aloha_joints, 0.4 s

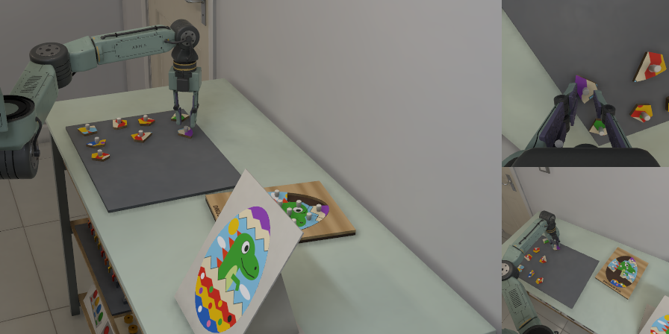R joints -70 100 89 71 -99 -94 117, 737 350 878, 0 0 -100, -88 47 0, 27. Torso joints 610. Base. Camera 126 -1505 1766, 35 81 -47, 92 -39 2
[-1.228, 1.744, 1.550, 1.237, -1.731, -1.649, 2.045, 0.23, 0.610, 0.000, 0.000, 0.000]

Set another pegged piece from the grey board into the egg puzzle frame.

[-1.235, 1.732, 1.582, 1.252, -1.730, -1.613, 2.036, 0.00, 0.609, 0.000, 0.000, 0.000]
